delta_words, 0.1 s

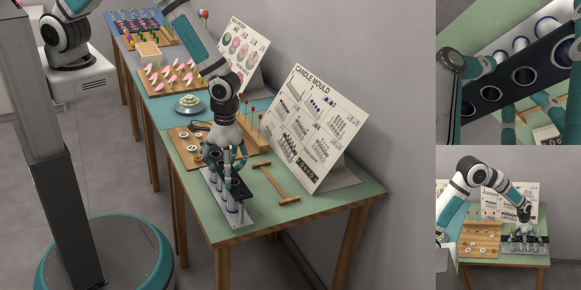R 18 683 894, 1 100 -5, 92 1 38, 53, tips 0 -34 146, 97 -34 141, 20 28 147, -20 28 146, -97 -32 141. Camera 799, 0 56 83, 100 0 0

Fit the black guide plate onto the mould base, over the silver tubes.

R down 4 away 1 tipaway 0 close 15t500515494i497503502m499483495r505487495l502502502
